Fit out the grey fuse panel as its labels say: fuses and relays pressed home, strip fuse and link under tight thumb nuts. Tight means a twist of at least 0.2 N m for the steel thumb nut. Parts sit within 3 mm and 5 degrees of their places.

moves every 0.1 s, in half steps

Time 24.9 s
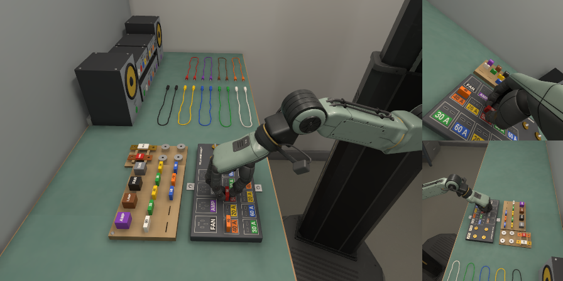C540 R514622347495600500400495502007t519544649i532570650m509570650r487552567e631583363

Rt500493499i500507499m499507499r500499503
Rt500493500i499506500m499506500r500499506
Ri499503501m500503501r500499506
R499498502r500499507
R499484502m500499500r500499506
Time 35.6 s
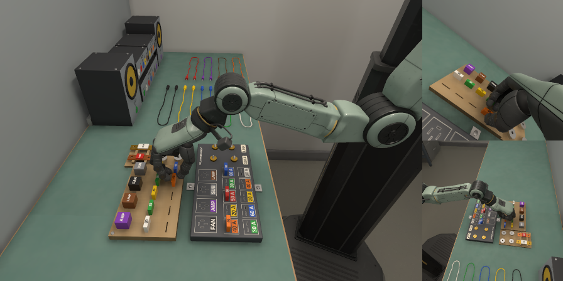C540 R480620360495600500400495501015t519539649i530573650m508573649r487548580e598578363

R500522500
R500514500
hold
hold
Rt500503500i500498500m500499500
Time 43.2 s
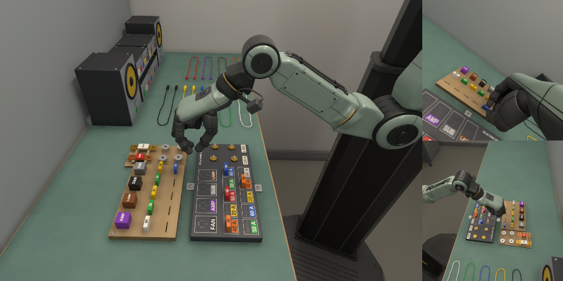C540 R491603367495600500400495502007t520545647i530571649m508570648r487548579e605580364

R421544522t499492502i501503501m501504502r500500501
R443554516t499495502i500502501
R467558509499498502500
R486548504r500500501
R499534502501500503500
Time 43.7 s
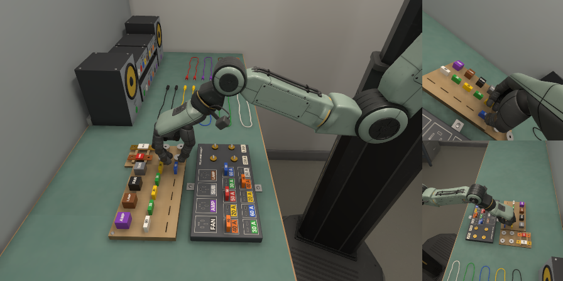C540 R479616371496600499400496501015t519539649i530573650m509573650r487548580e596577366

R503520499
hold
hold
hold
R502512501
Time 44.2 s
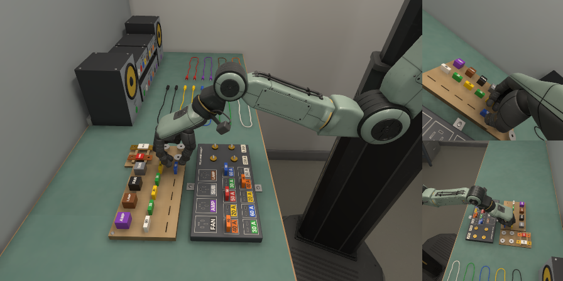C540 R480618371495600500400495501015t519539649i530573650m509573650r487548580e597578366

R502522501
R502526501
R500522500
R500514500
hold
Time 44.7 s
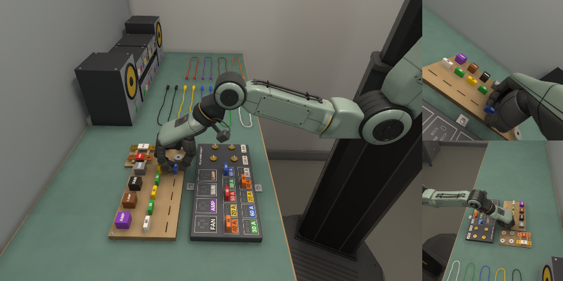C540 R480624371495600500400495501015t519539649i530573650m509573650r487548580e598578366

hold
Rt500503500i500499500m500499500
Rt500506500i500496500m500495500
hold
Rt500505500i500495500m500495500
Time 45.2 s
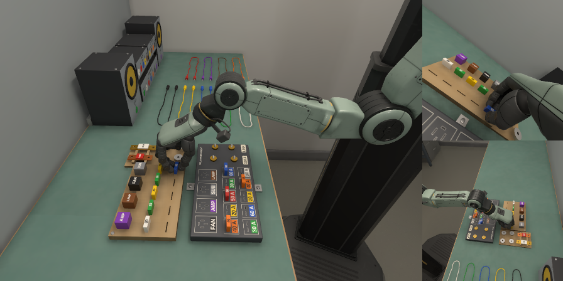C540 R480623371495600500400495501006t519544649i530570650m509569650r487548580e598578366

Ri500495500m499500500
Rt500501500i501500500m499499500
Rt501509497i499497499m499496498r500500498
Rt502516494i499494497m500492496r500500496
R500498500t503521492i498491496m500490495
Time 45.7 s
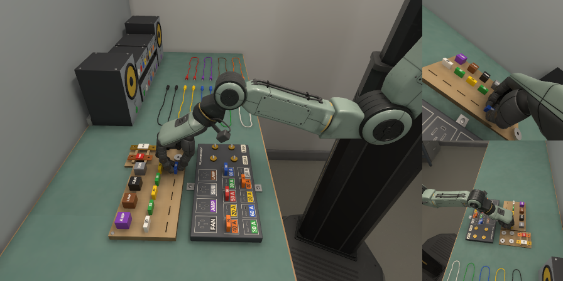C540 R480623371495600500400495501003t519546648i531569650m508568650r487548577e598578366

R500482500t502519493i498490496r500500496
R504466497m499489495r500500497
R521456484r500500497
R540454470r500501497
R560464456
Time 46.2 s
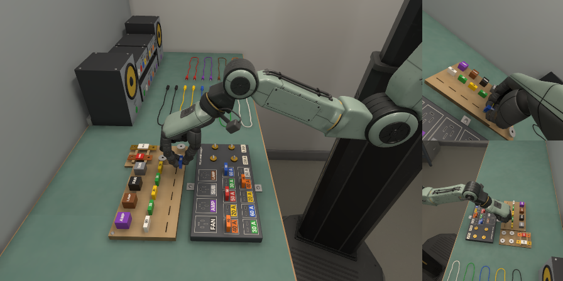C540 R486613366494600500400494501002t519546648i530568650m509568649r487549572e601579365

R573476445m499490496r500501497
R580486440
R580492440r500501497
R580498440
R580502440
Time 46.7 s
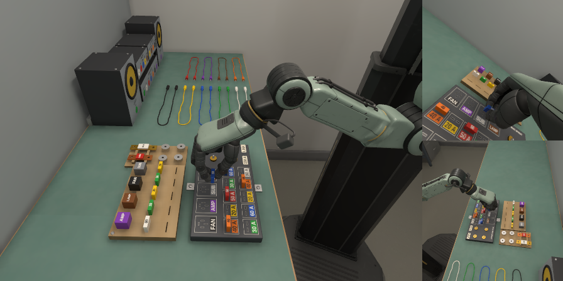C540 R507610350494600500400494502002t519546648i530568650m509568650r486550568e620582362

R579508441m499490495r500501499
R574512446
R563518453
R548524463
R529528477
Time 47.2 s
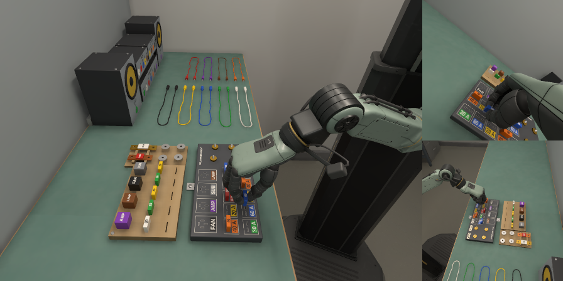C540 R524615337494600500400494501002t519546648i530568649m509568650r486551568e636582365

R512526491
R504516497
hold
hold
hold
R499504502500498500500
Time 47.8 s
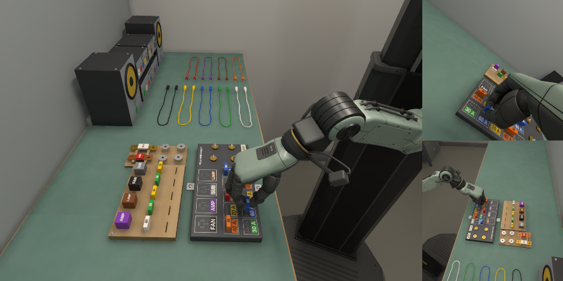C540 R525618337495600500400495501002t519546648i530568649m509568650r486551568e638582366

R498508503500496500500
R499510502500496500500
R500510500
R500508500
R500512500
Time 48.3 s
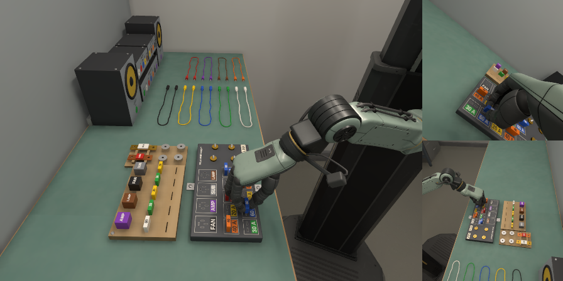C540 R525620337495600500400495499002t519546648i530568649m509568650r486551568e639582366

hold
hold
hold
R502508501t502522491i498489496m499488494
R500512500t503529487i498486494m498485492
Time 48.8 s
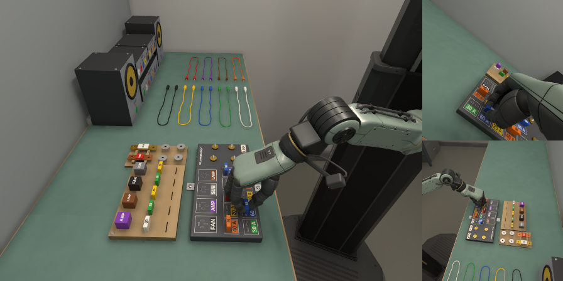C540 R525621337494600500400494499002t519547648i530568649m509567650r486551568e639582366

R500516500t503530487i498485494m498484492
R501520498
R501522498
R500522500
R502524501
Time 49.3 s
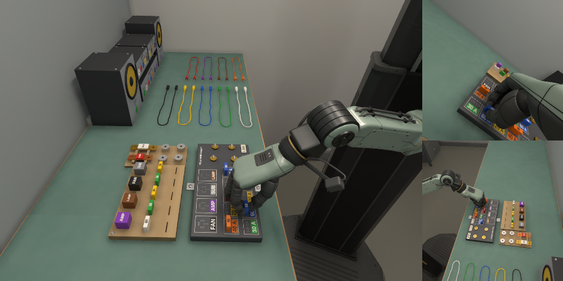C540 R525622337494600499400494499001t519547648i531567649m508567649r486551568e639582366

R500528500t504531486m499485493
R500528500
hold
hold
R501514498
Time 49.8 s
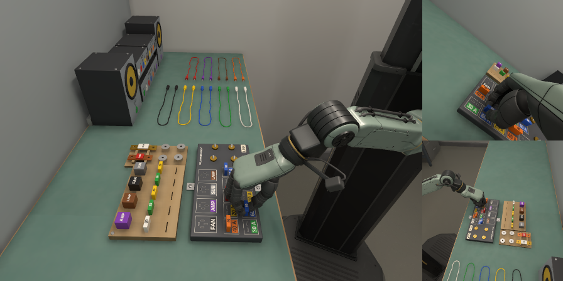C540 R525622337494600499400494499001t520547648i531568649m510567649r486551568e639582366

R501502498t503524491i497489496m498489495
R500500500t501508498i499496499m499496499
R500500500t500499500i500500499m500500499
Ri500501500m500501500
Rt500500499
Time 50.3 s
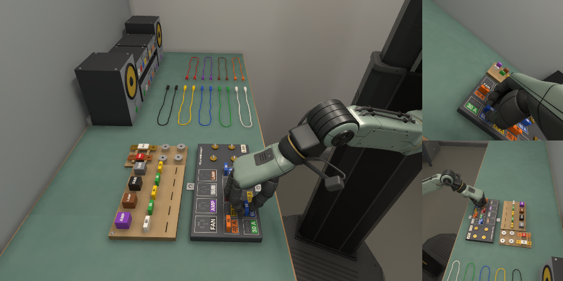C540 R525622337495600500400495499006t520544649i531570650m510569650r486551568e639582366

Rt500500499i500501500m500501500
Rt500498500i500502500m500503500
Rt500493500i500507500m500507499r500499503
Rt500492500m499506500r500498507
Rt500495500i500503500m499503500r500497508
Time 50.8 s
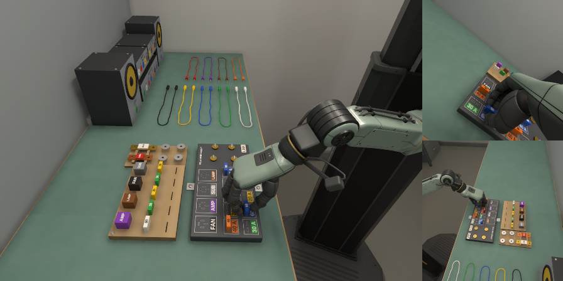C540 R525622337495600500400495499019t520537648i531576650m509575649r487550572e639582366

R500498500r500498508
R500482500m499500500
R498464499r500500503
R484442496i499500500
R467428493i499499500m500499500r500500501
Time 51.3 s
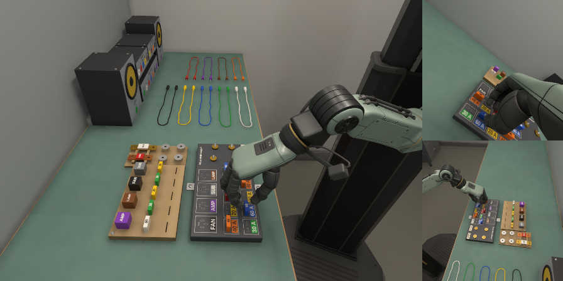C540 R523612337494600500400494499019t520537648i531575650m508575650r487548579e636582365

R443432491t500502500i499500500
R425446487t501512497i499495499m500495498r500501498
R412460485501502498500t500502500i500498500m500499500r500500501
R407472482t500506498i500497499m500497499r500500499
R404486483500502500500t501514495i499493497m499492497r500500497
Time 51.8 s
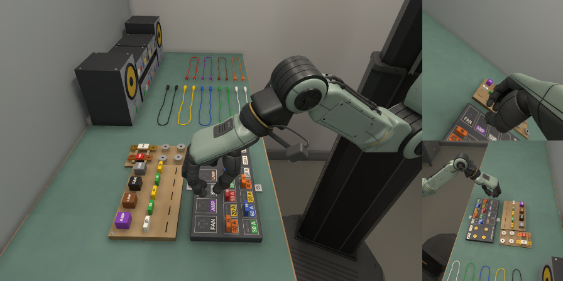C540 R501601333496600500400496500008t520544647i530571649m508572649r487548579e611581358

R404496483499502502500t499497501i500502501m500501501r500500501
R404508483t500504499i500498500m500498499r500500499
R407520482501502503500t499489504i501505502m500505503r500500503
R413534483i501502501
R424546485499502502500
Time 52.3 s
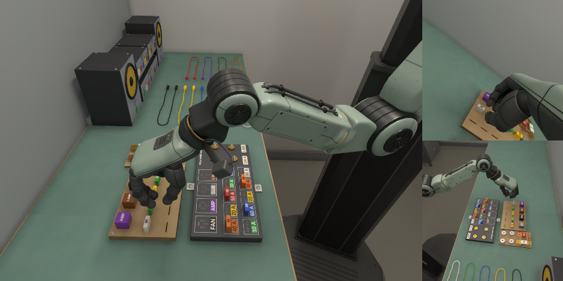C540 R477605328496600500400496501011t520542648i530572650m508572650r487548579e589575353

R444554489
R466554495
R487546499
R498534499
R503520499
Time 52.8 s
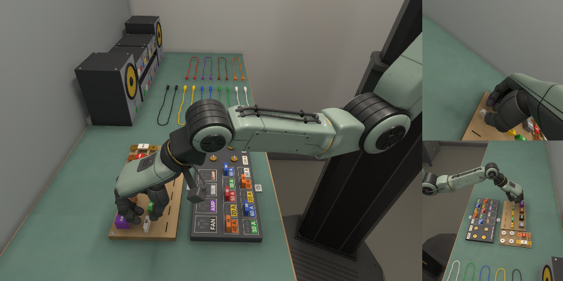C540 R469617327496600500400496502014t520540649i531573650m508573650r487548580e584572352

hold
hold
R500500500
R500502500
R500512500
R500522500
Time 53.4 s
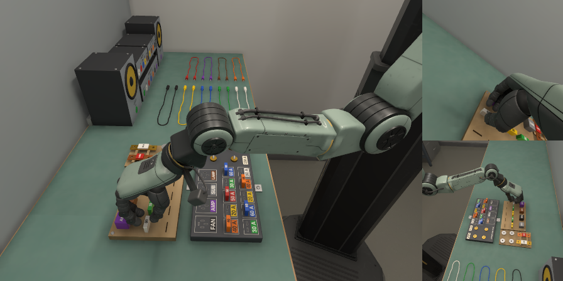C540 R469619327495600500400495502014t520540649i531573650m508573650r487548580e585572352

R501524498
R501522498
R500514500
hold
hold
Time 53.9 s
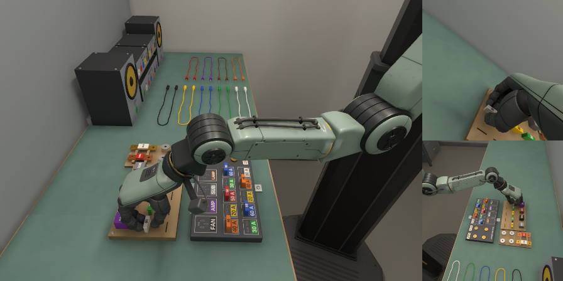C540 R469623327495600500400495502014t520540649i531573650m508573650r487548580e585573352

Rt500503500i500498500m500498500
Rt500506500i500495500m500494500
Ri500495500
Rt500505500i500494500m500494500
Rt500501499i500499499m500499499
Rt501508497i499496498m500496497r500500498
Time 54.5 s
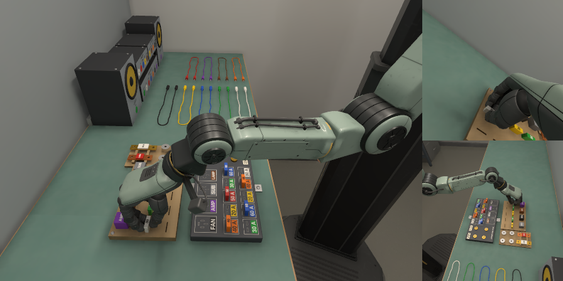C540 R468623327495600500400495502005t519543649i531568650m508568651r487548580e585573352

Rt502516494i498494497m500493496r500500496
Rt502521493i498491497m499490496
R500496500r500500496
R500480500m499490495r500500497
R505464503t502518493i498490496r500500497
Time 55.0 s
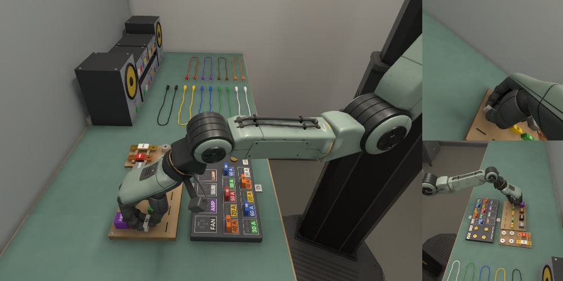C540 R468622327495600500400495502002t520546648i531568650m507567650r487549574e585573352

R523456515r500501497
R546454533
R565462548r500501497
R576474557
R583484561r500501497
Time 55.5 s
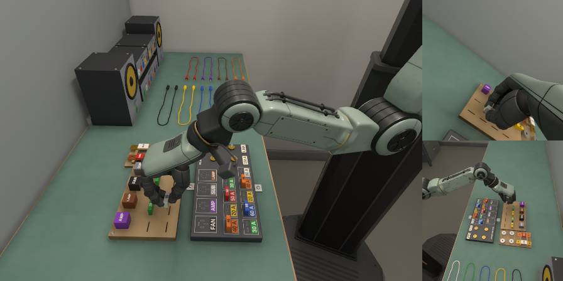C540 R482611336494600500400494502002t520546648i530568650m508567650r487550570e597578356

R583490561
R583496561
R585498562i499491497r500501499
R585502562
R583506561
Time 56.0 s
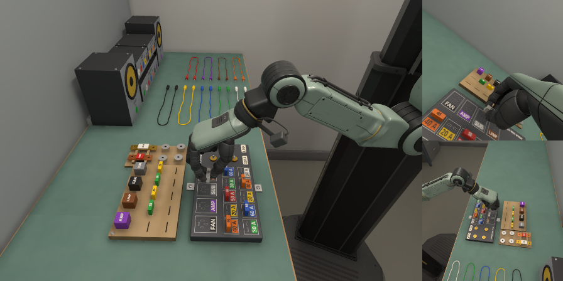C540 R504609353494600499400494502002t520546648i531568650m508567650r486551568e619582362

R583510561
R579516559
R568522550
R554526539
R530528524
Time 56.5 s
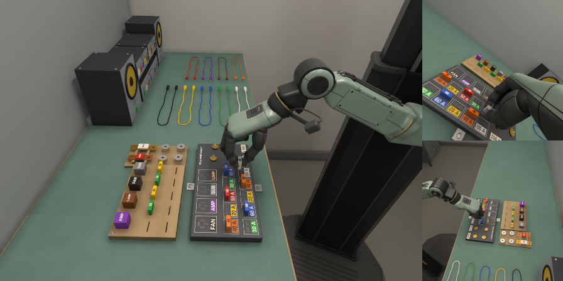C540 R524614367495600499400495502002t520546648i531568650m508567650r486551568e639582361

R513526510
R503518502
hold
hold
hold
R497498501502494501500
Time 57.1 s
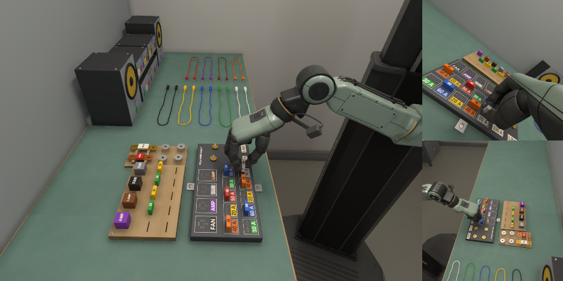C540 R526618368495600500400495502002t520546648i531568650m508567650r486551568e641582360

R496498503502490501500
R497502501
R500506500500498500500
R500510500
R502510501
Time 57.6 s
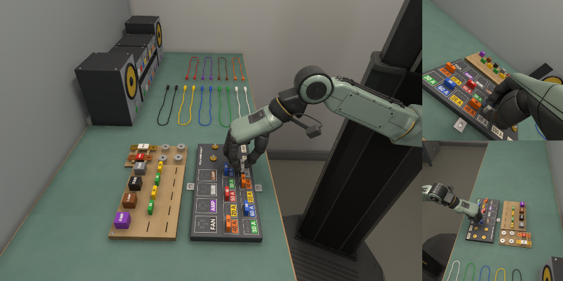C540 R525618369495600500400495497002t520546648i531568650m508567650r486551568e641582360

R502510501
R500510500
hold
hold
R500506500
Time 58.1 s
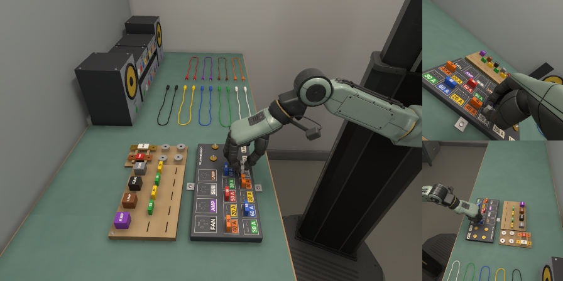C540 R525620369494600500400494497002t520546648i531568650m508567650r486551568e641582360

hold
Rt502522492i497489496m499490495
R500510500t503529487i497486494m499486493
R500516500t503530487i497485494
R502520501
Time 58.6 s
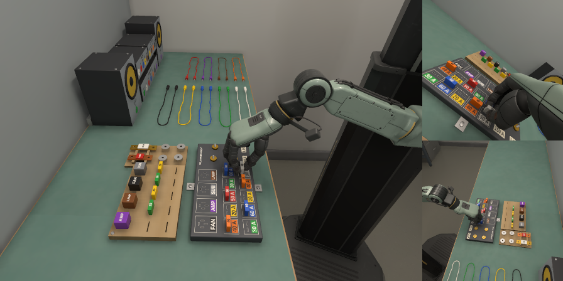C540 R525621369494600500400494497002t520546648i531567650m508567650r486551568e641582360

R502518501i497485494m499485493
R500522500
R500526500
R502530501
R502534501
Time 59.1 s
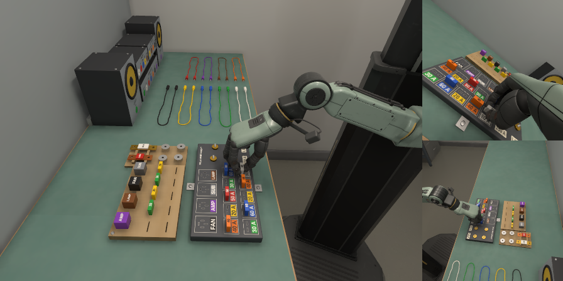C540 R525622369494600500400494497001t519546648i531567649m507566649r486551568e642581360

hold
hold
R500512500
R500500500t503523491i498489496m500489495
R500498500t501508497i499496498m500496498
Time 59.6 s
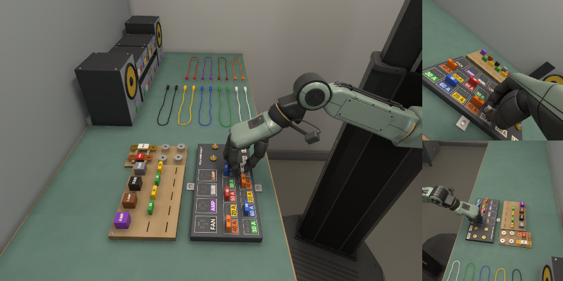C540 R525622369494600500400494497002t519546648i531567650m507567650r486551568e642582360

Rt500500499i500500499m500500499
Rt500499500i500501500m500501500
hold
Ri500501500m500501500
Rt500498500i500502500m499502500
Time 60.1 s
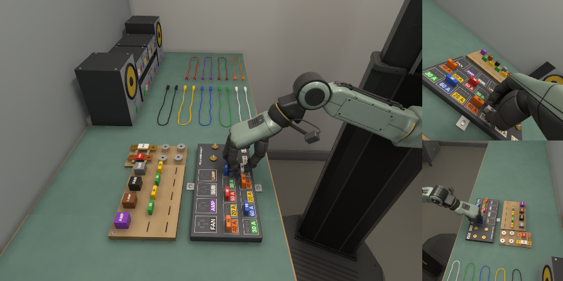C540 R525622369495600500400495497006t519543648i531569650m507568650r486551568e642582360

Rt500494500i500506500m500507500r500499503
Rt500493500r500498507
Rt500495500m501506500r500497508
R497496501t500498500m501506500r500498507
R497480501m502506501r500499505
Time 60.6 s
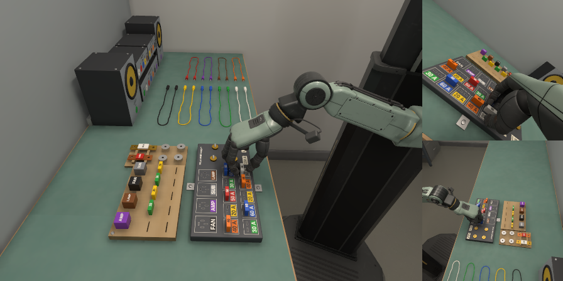C540 R525622369495600500400495497018t519537648i531575650m507573648r487548576e642582360

R494460499
R480436491m501501501r500500502
R465422480t500501500i500499500m500499500
R443428468t500500501i499500500
R424444459498502499500t501507498i499497499m499496498r500500499
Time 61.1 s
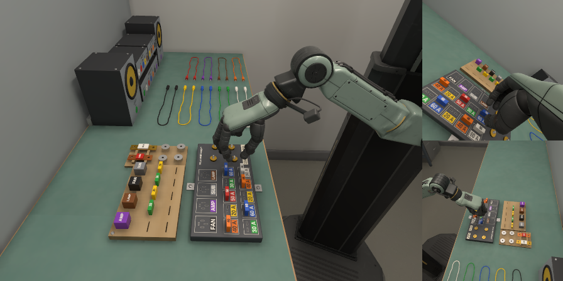C540 R518605365494600500400494497020t519537649i531575650m509577650r487548579e630583362

R414460454t500501500i500499500m500499500r500501500
R408472451500502500500t500503499m500499500
R408486448t501512497i499495499m500495499r500500498
R408496448499502502500t500498501i500500501m500499501r500500501
R408508448499502502500t500501500i500499500m500499500r500500501
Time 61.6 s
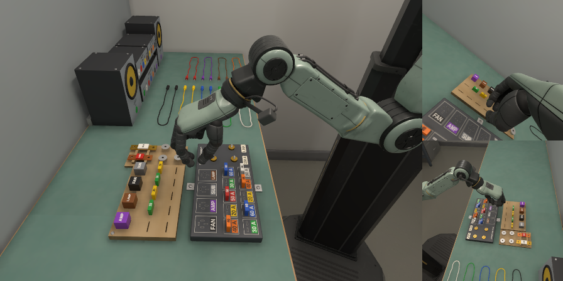C540 R496599352495600500400495499007t520546647i530571649m508572649r487549578e603580361

R408520451499502502500t499493502i501502501m500501501
R414536454
R422548459
R443558468
R465562480499502502500
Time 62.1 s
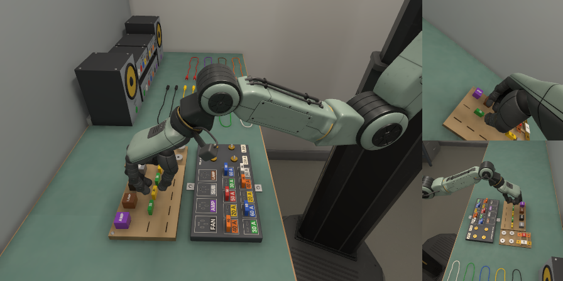C540 R471609339496600500400496500014t519540649i531573650m508573650r487549580e586574356

R484554491
R496538500
R502522501
R502508501
hold
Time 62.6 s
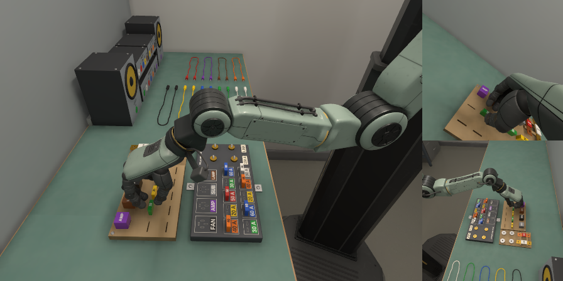C540 R469618338495600500400495501014t519539649i531573650m508573650r487549580e586573356

hold
R499512502
R501524503
R502526501
R500522500
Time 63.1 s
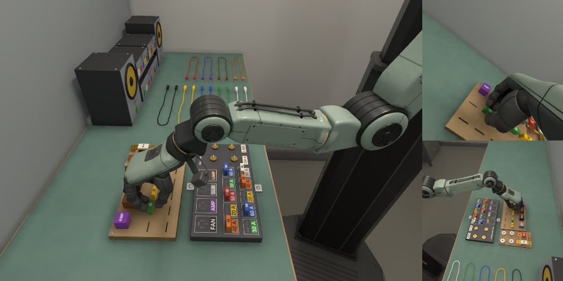C540 R469622338495600500400495501014t519539649i531573650m508573650r487549580e586574356

R500514500
hold
hold
Rt500502500i500497500m500498500
Rt500505500i500494500m500495500
Rt500505500i500494500m500495500
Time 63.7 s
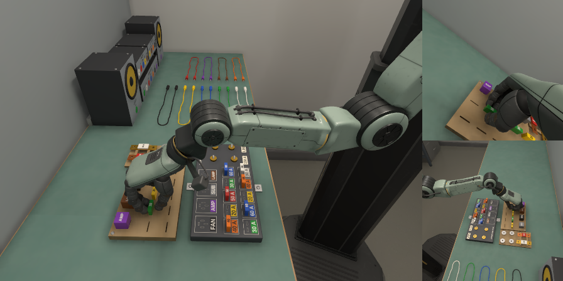C540 R469623338495600500400495501010t519541649i531570650m508571650r487549580e587574356

Rt500505500i500494500m500495500
Rt500499500i500497500m500495500
Rt501507498i499496498m500497498r500500499
Rt502515495i498493497m499495497r500500496
Rt502522492i497490496m499493496
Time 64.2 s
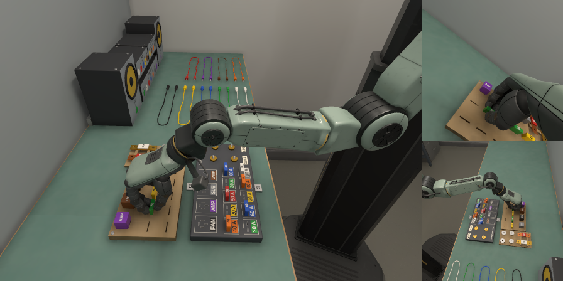C540 R469623338495600500400495501004t520544649i531567650m508567650r487549578e587574356

R500496500t502520493m499492496r500500496
R500480500i498489496m499491496r500500497
R505464503r500500497
R528454511r500500497
R553454523r500501497
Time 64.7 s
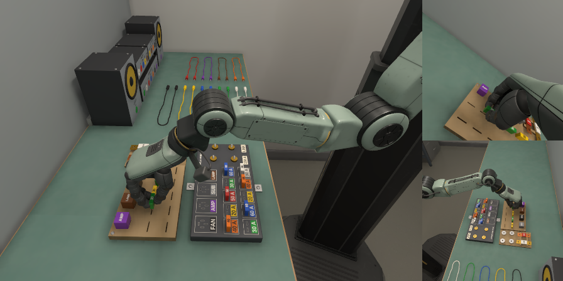C540 R471617339495600500400495501002t519545648i531567650m507567650r487549573e588575356

R577464534
R590478539r500501497
R595490542
R597496543
R595504542r500501498
